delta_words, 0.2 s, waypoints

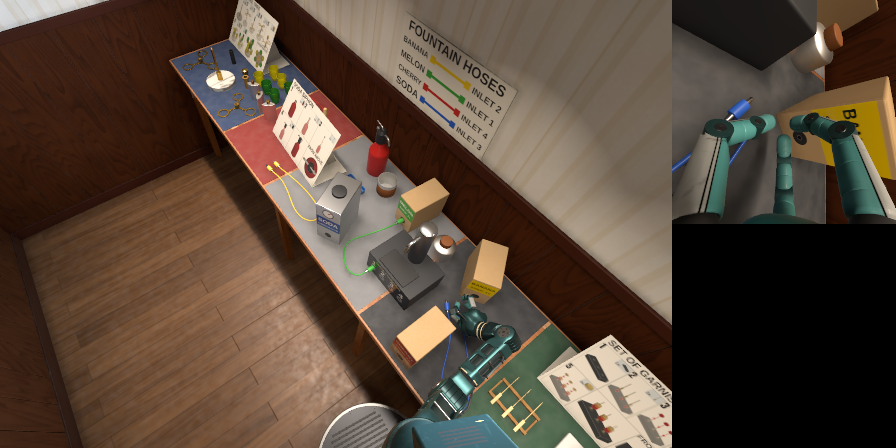R 497 1295 444, 4 58 81, 89 -39 24, 19, tips 0 -21 150, 15 8 149, -14 8 150. Base. Camera 1374, 2 86 52, 100 -2 0

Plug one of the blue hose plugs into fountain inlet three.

R down 30 away 5 ccw 2 tipright 1 open 13t500496502i507504503m493504503 B500500500
